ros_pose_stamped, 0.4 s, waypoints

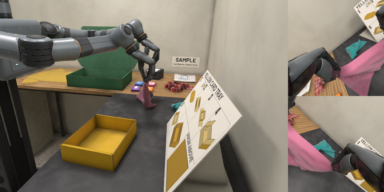R 673 63 198, 0 0 -100, 100 8 0, 0, tips 15 41 124, 24 49 124, 6 51 125, -13 48 121. L 670 285 226, 0 -1 -100, -100 2 0, 0, tips 16 -36 122, 23 -46 123, 6 -49 124, -13 -48 121. Base. Camera 803 -809 444, -15 92 -35, 99 16 1
right_pose: {position: {x: 0.6729, y: 0.0634, z: 0.1984}, orientation: {x: -0.679, y: -0.734, z: 0.000, w: 0.000}}
right_gripper: {position: 0.0000}
right_thumb: {thumb_x: 0.0154, thumb_y: 0.0406, thumb_z: 0.1240}
right_index: {index_x: 0.0236, index_y: 0.0487, index_z: 0.1243}
right_middle: {middle_x: 0.0056, middle_y: 0.0506, middle_z: 0.1254}
right_ring: {ring_x: -0.0126, ring_y: 0.0477, ring_z: 0.1210}
left_pose: {position: {x: 0.6702, y: 0.2846, z: 0.2256}, orientation: {x: 0.698, y: -0.716, z: 0.001, w: 0.004}}
left_gripper: {position: 0.0000}
left_thumb: {thumb_x: 0.0159, thumb_y: -0.0363, thumb_z: 0.1224}
left_index: {index_x: 0.0234, index_y: -0.0456, index_z: 0.1233}
left_middle: {middle_x: 0.0056, middle_y: -0.0491, middle_z: 0.1242}
left_ring: {ring_x: -0.0126, ring_y: -0.0478, ring_z: 0.1211}
base: {forward: 0.0000, left: 0.0000, turn_left: 0.000}

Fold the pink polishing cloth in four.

right_pose: {position: {x: 0.6744, y: 0.0614, z: 0.2399}, orientation: {x: -0.683, y: -0.731, z: 0.000, w: 0.001}}
right_thumb: {thumb_x: 0.0184, thumb_y: 0.0547, thumb_z: 0.1196}
right_index: {index_x: 0.0227, index_y: 0.0409, index_z: 0.1216}
right_middle: {middle_x: 0.0056, middle_y: 0.0457, middle_z: 0.1231}
right_ring: {ring_x: -0.0131, ring_y: 0.0483, ring_z: 0.1210}
left_pose: {position: {x: 0.6776, y: 0.2866, z: 0.2583}, orientation: {x: 0.699, y: -0.716, z: 0.002, w: 0.004}}
left_gripper: {position: 0.0005}
left_thumb: {thumb_x: 0.0180, thumb_y: -0.0453, thumb_z: 0.1195}
left_index: {index_x: 0.0226, index_y: -0.0408, index_z: 0.1214}
left_middle: {middle_x: 0.0056, middle_y: -0.0467, middle_z: 0.1228}
left_ring: {ring_x: -0.0132, ring_y: -0.0485, ring_z: 0.1211}
